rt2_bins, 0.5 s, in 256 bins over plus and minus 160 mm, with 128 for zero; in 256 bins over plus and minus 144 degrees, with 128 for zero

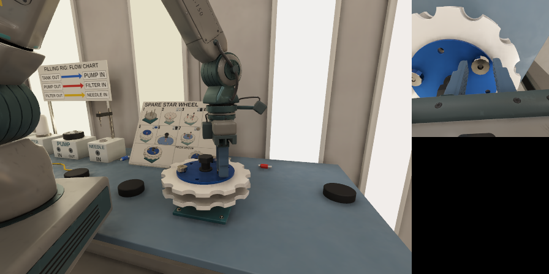R 186 -389 988, 0 -1 -100, -100 -2 0, 36. Base. Camera -269 -328 1172, 97 -5 -23, -6 -100 -2

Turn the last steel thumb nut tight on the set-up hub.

0 128 128 128 128 128 72 255 128 128 128
